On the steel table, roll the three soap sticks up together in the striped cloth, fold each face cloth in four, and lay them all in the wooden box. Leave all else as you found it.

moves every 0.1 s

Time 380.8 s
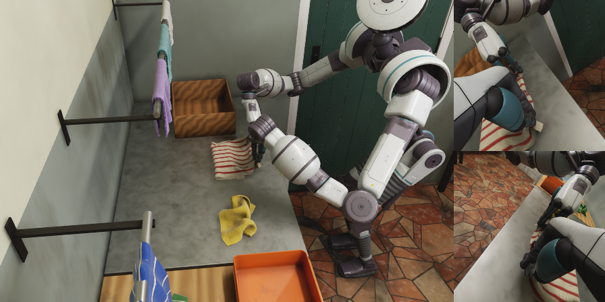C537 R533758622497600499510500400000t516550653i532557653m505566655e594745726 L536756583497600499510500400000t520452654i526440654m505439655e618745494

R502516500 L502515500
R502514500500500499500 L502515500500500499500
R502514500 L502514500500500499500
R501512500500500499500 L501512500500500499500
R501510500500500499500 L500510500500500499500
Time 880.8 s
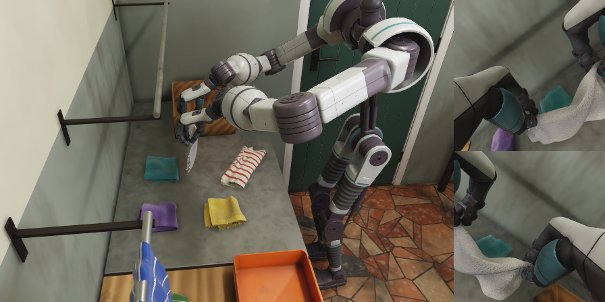C537 R460726611478597496405477481001t521543654i529565655m506565655e559706712 L464724570479598501598521495000t522454654i533437655m506438653e550636469

hold
hold
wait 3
R498502500 L499502498500499500500
R497504501500501500500 L497504496500498500500
R495506501500502500500 L496506495500497501500
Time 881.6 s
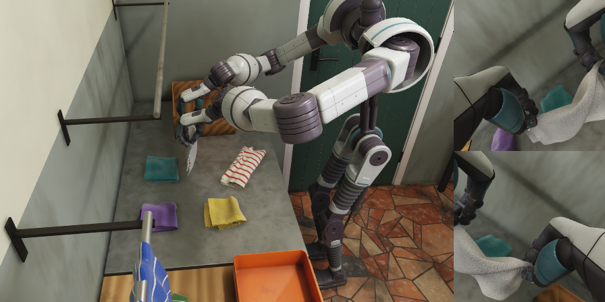C537 R459727611478597496404477481001t521543654i529565655m506565655e559707712 L464725569479598501598521496000t522454654i533437655m506438653e550637469

R494507501500503500500 L495506494500496501500
R494508501500503501500 L494507493500496501500
R494508502500503501500 L494507492500496501500e498502503
R494508502500503501500 L495508493500496501500
R494506502500503501500 L495506494500496501500
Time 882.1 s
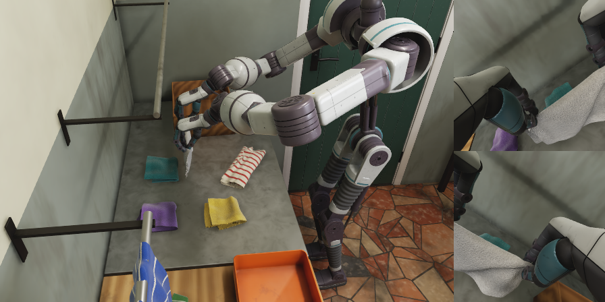C537 R456730612476597497404476486001t521543654i529565655m506565655e559709710 L461729565478597499597522503000t522454654i533437655m506438653e549639470

R495506501 L496506495499497500500
R496504501500502500500 L497504496499497500500
R498502501 L498502498
Re499498502
R500500500
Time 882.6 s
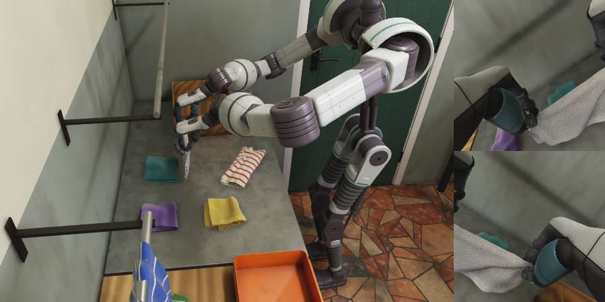C537 R454732612476597497403476489001t521543654i529565655m506565655e559709709 L459731564478597498597522507000t522454654i533437655m506438653e549641471

hold
hold
hold
hold
hold
